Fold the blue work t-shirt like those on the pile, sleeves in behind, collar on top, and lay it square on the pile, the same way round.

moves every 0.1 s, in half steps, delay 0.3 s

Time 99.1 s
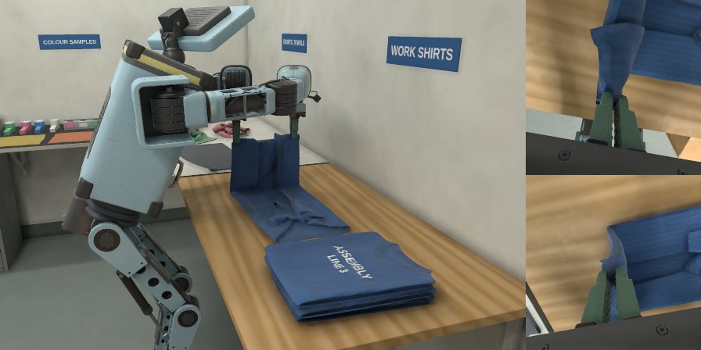C517 R532598670500600499531499405008e518549595 L480596655499600499531499405005e469555730

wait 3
R502486490 L502486490
R502470480 L504472480502500498500
R507462471502500498500 L507464471
R509464467 L507464467e521458470
R512462464 L512462464e517440469
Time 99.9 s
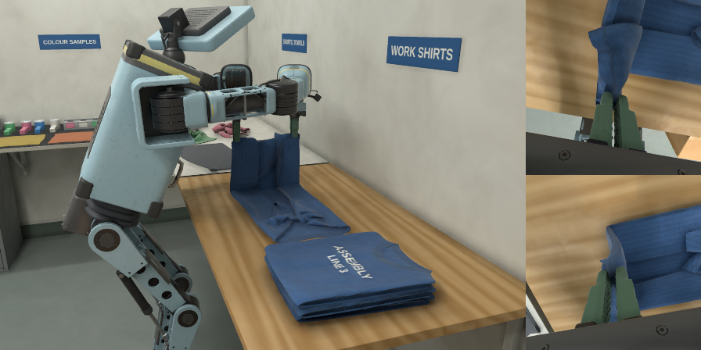C517 R533595668500600499531499405008e519547593 L481593653500600500531500405005e471553728

R513458462 L515460462
R512456456 L514456458
R514454454 L514454454
R515452452 L515452452
R515458452e507472459 L515456452
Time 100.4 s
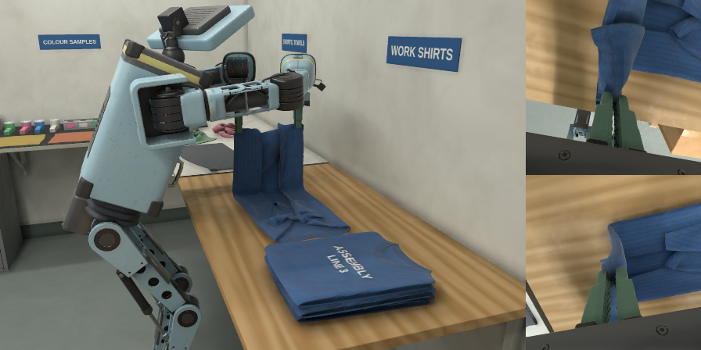C517 R536584658500600500531500405008e523542583 L484583643500600500531500405005e476541718

R515476452e507474452 L515476452
R515502452e509490453 L515502450
R517526451e511512451 L515526450
R517542451e511522451 L515542450
R517546453 L515548452
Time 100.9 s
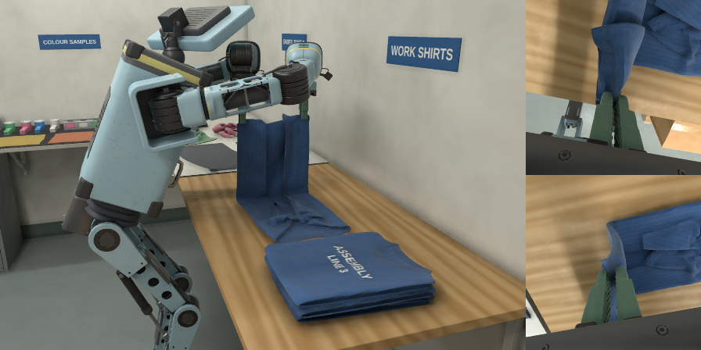C517 R540577646500600501530500405008e525536571 L488575630500600500531500405005e482536705

R514546456 L514548454
R514544458 L514544458
R513542460 L513540460
R513538462 L511538461
R512534466 L510534465
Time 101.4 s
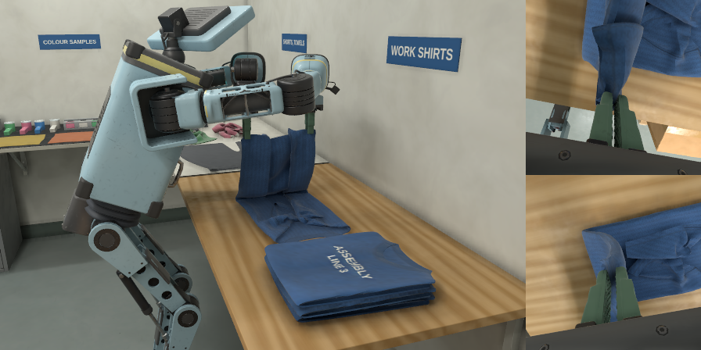C517 R544588633500600500531500405008e527543558 L492587617500600501531501405005e486541693

R511530470 L509530469
R510524476 L508524475
R505514487 L503514486
hold
R500500500 L500500500
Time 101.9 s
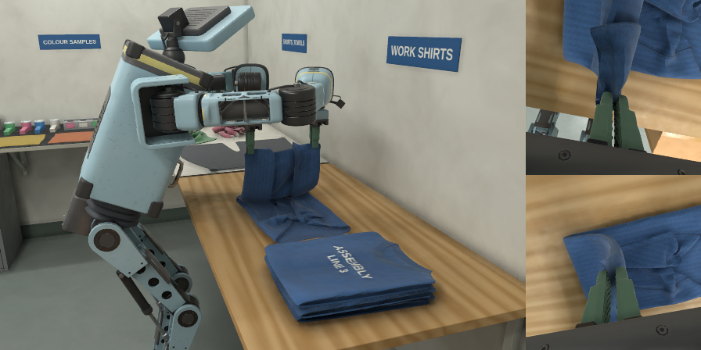C517 R547597624500600500530500405008e527548550 L495596609500600501531501405005e488546684

hold
hold
hold
hold
hold
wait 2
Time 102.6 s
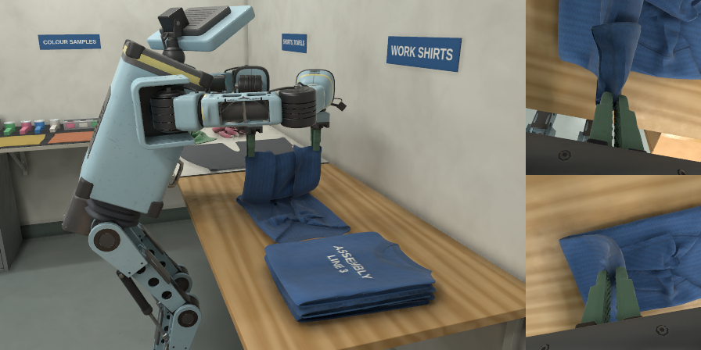C517 R547598624500600500531500405008e527548549 L495596608500600500531500405005e488546684

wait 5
R500500502 L500500502 B500499500
R497500505 L499500506 B500498500
R496500507 L498500508 B500496500
R498500510 L496500509 B500495500
R497500512 L495500511 B500493500
R495500515 L497500516 B500492500
R494500519 L496500518 B500491500
R496500520 L494500519 B500490500
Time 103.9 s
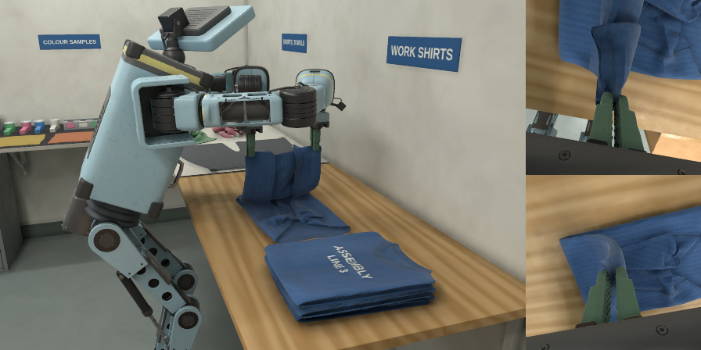C517 R547598624500600500530500405008e528548549 L495596608500600500531500405005e488546684

R493500521 L493500523 B500488500
R492500525 L492500525 B499487500
R492500527 L494500525 B499486500
R492500527 L492500527 B500486499
R491500529 L491500529 B500485499
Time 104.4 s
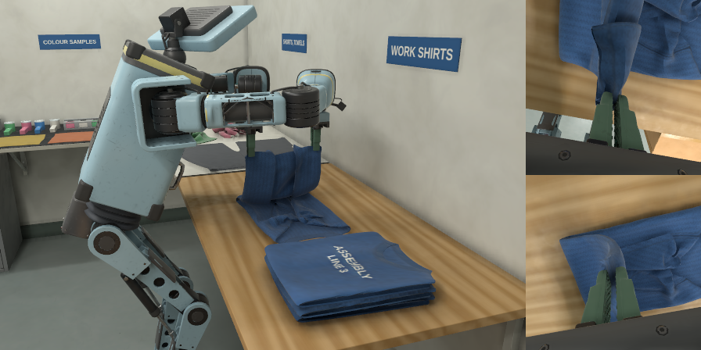C517 R547598624500600500531500405008e530548549 L495596609500600500531500405005e489547684

R491500531 L493500531 B500485500
R491500531 L491500531 B500484500
R489498532 L489500532e491494533 B500483500
R491500533 L491500533 B499483500
R491500533 L491500533 B499483500
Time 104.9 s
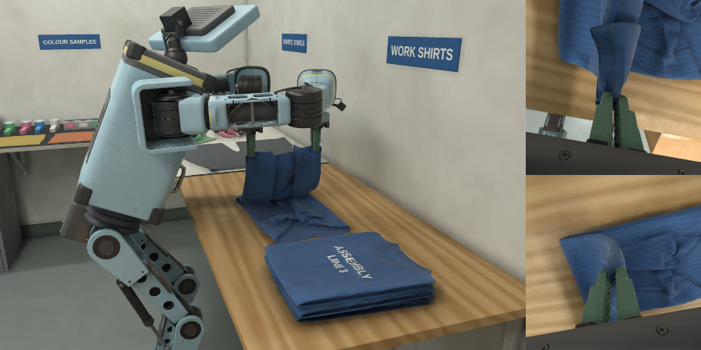C517 R547598624500600500530500405008e532548548 L495596609500600500531500405005e490547685

R491498533 L491498533 B500483500
R491500533 L491500533 B500483500
R491502533 L493500533 B500484500
R489500532 L491500531 B500484499
R489498530 L489500530 B500484499
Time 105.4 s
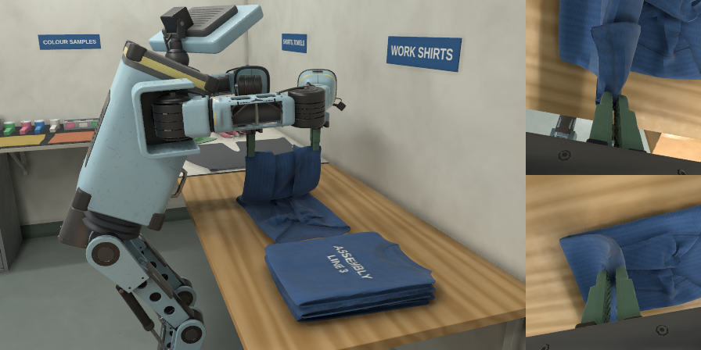C517 R547598624500600500530500405008e533548548 L495596609500600500531500405005e489547685

R491500529 L491500529 B499484500
R494500527 L494500527 B499485500
R492500527 L492500527 B500487500
R492500525500498500500 L492500525 B500488500
R495500523 L494500525 B500488500
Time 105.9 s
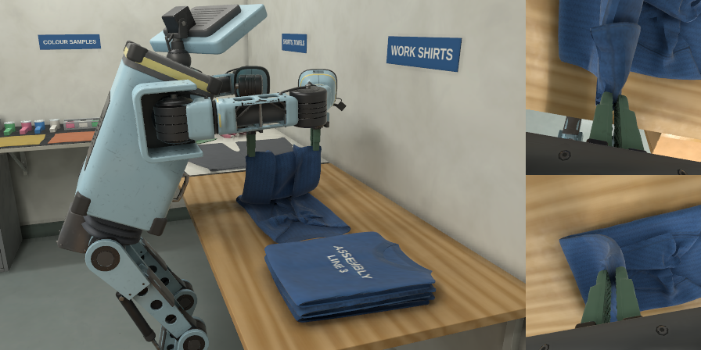C517 R547598624500600500530500405008e534548548 L495596608500600500530500405005e488547684

R494500519 L493500521 B500489500
R495500515 L495500515 B500491500
R495500515 L495500515 B500492500
R497500516 L497500516 B500493500
R497500512 L497500512 B500495500
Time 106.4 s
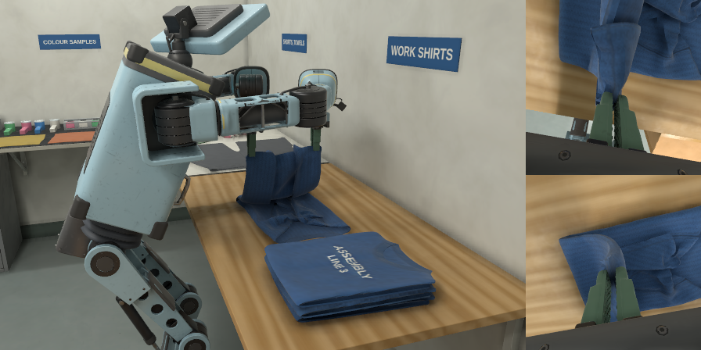C517 R547598624500600500531500405008e534548548 L495596608500600500530500405005e487548684

R498500508 L499500506 B500496500
L499500504
R500500502 L500500502
L500500502
hold
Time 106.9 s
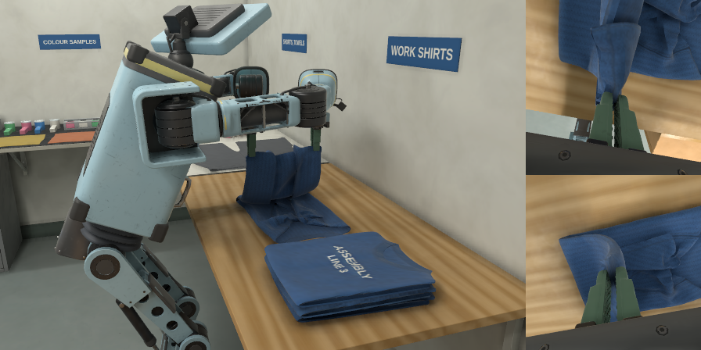C517 R547598624500600500531500405008e534548548 L495596608500600500530500405005e486548684

hold
hold
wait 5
R502508490 L502508490
R506518481 L507518479
R510526474 L509526471
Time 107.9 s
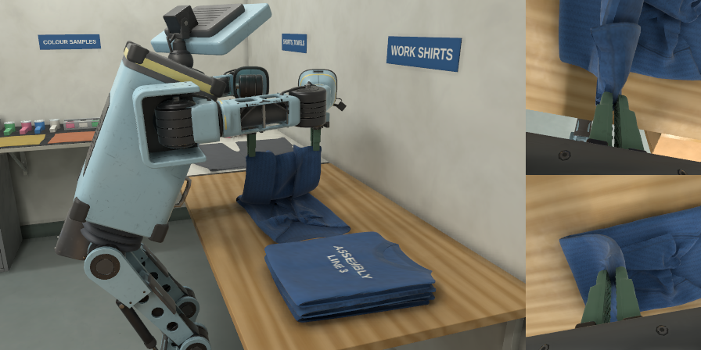C517 R547598624500600500531500405008e534548548 L495596608500600500530500405005e486548684

R509528471 L509528471
R509530469 L509530469
R509534467 L510534465
R512536464 L510536463
R515538460 L511538461
